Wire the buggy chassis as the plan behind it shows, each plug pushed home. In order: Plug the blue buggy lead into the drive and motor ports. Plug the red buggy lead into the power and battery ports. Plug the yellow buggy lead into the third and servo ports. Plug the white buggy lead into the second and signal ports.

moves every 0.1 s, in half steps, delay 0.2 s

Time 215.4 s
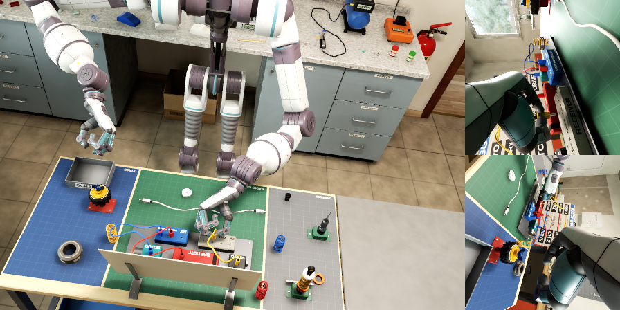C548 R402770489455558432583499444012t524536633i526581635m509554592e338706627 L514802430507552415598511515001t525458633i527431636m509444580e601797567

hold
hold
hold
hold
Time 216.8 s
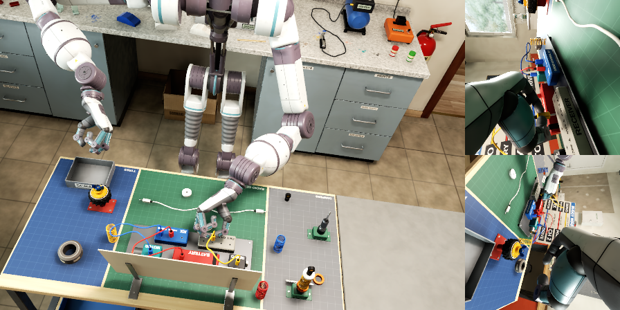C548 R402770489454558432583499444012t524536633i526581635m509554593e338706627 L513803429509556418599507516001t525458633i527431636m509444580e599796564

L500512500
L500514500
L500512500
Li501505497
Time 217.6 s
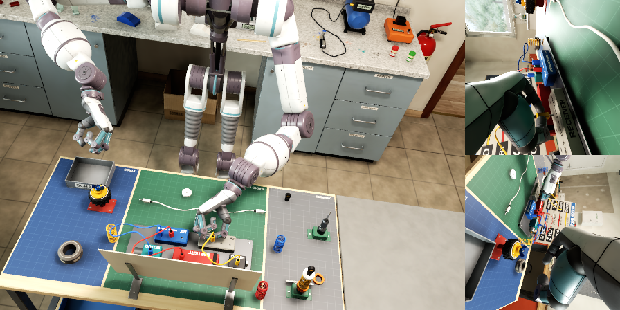C548 R402770489454558432583499444012t524536633i526581635m509554593e338706627 L513806429509557418598507516000t524458633i528431636m509444580e599796565

Lt502489496i502511494m500500501
Lt504482491i504518489
Lt504476487i505523484
hold
Li505524484m500500499
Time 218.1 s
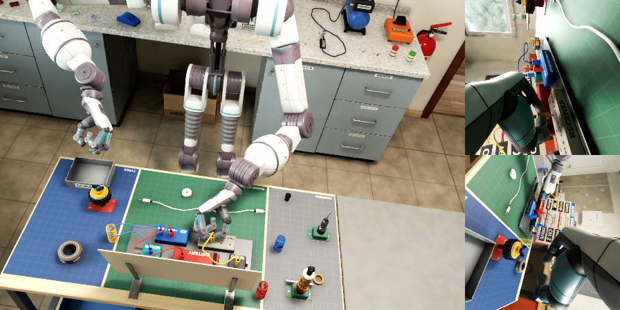C548 R402770489454558432583499444012t524536633i526581635m509554592e338706627 L513806429509557418598507516000t524458633i527431636m509444580e599796565

Lt505476487
hold
hold
hold
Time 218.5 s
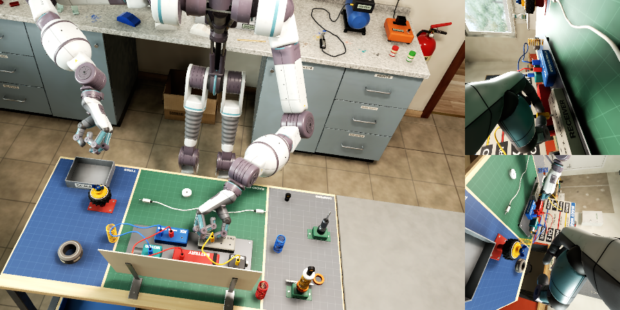C548 R402770489454558432583499444012t524536633i526581635m509554592e338706627 L513806429509557418598507516000t524457633i528431636m509444579e599796565

L500510498
L500516498
L502520498
L502520500
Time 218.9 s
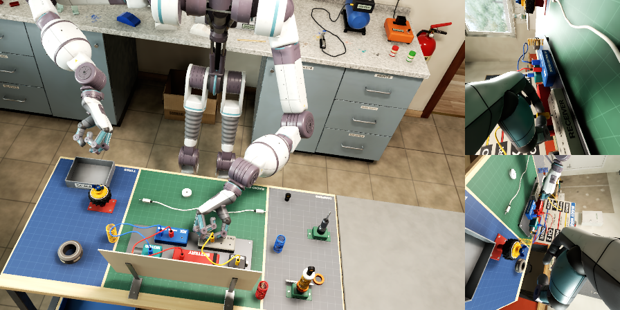C548 R402770489454558432583499444012t524536633i526581635m509554592e338706627 L513807429509557418598507516000t524457633i528431636m509444579e599796565

R500502498 L502524498
L502528498
hold
L500514498
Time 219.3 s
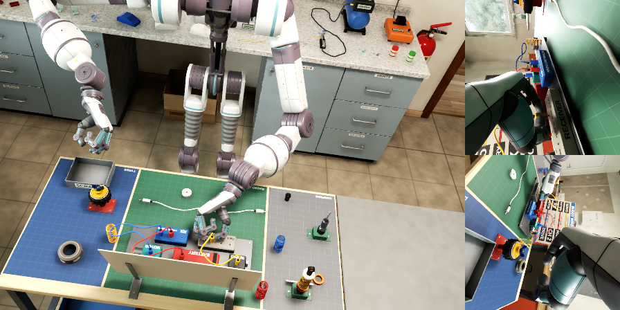C548 R402770489454558432583499444012t524536633i526581635m509554592e338706627 L513808429509557418598507516000t523457633i528431636m509444579e599796565

hold
hold
hold
hold
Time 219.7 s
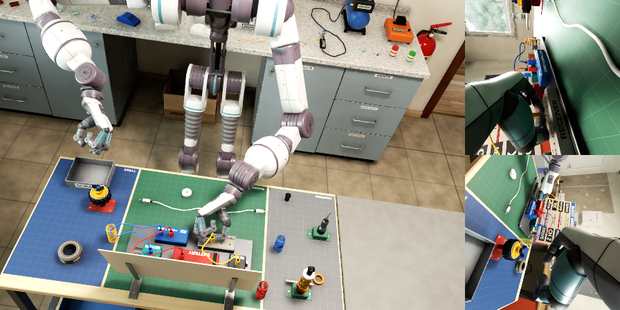C548 R402770489454558432583499444012t524536633i526581635m509554592e338706627 L513810429509557418598507516000t523457633i528431636m509444579e599797565

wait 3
L500504500t504485493i503516491
L500498500500500500500t501497499i501503499
L503482497499500506500t500501500i501500500
L505468495497500514500i501499500
